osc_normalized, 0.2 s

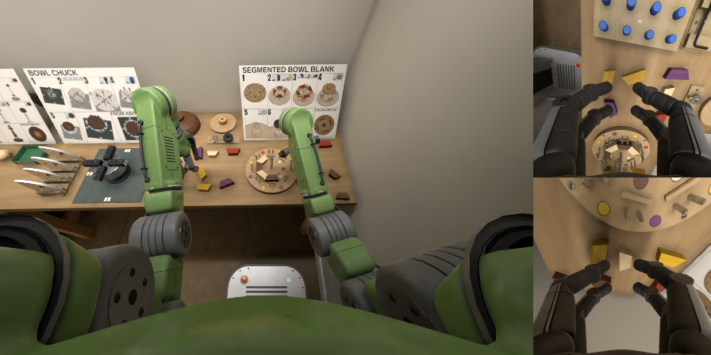R 535 -168 77, 13 -35 -93, 96 27 3, 30, tips 18 -23 147, 18 23 146, -18 23 147, -18 -23 146. L 483 266 135, 0 0 -100, 99 16 0, 26, tips 18 21 146, 18 -21 146, -18 -20 146, -18 21 147. Base. Head 0 60. Camera 100 1 708, 49 0 -87, 0 -100 0

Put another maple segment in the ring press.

[0.051, -0.090, -0.039, -0.004, -0.007, -0.291, 0.53, 0.000, 0.000, 0.000, 0.000, 0.000, 0.000, 0.000, 0.000, 0.000, 0.000, 0.000, 0.000, 0.000, 0.000, 0.000, 0.000, 0.000, 0.000, 0.59, 0.000, 0.000, 0.000, 0.000, 0.000, 0.000, 0.000, 0.000, 0.000, 0.000, 0.000, 0.000, 0.000, 0.000, 0.000, 0.000, 0.000]
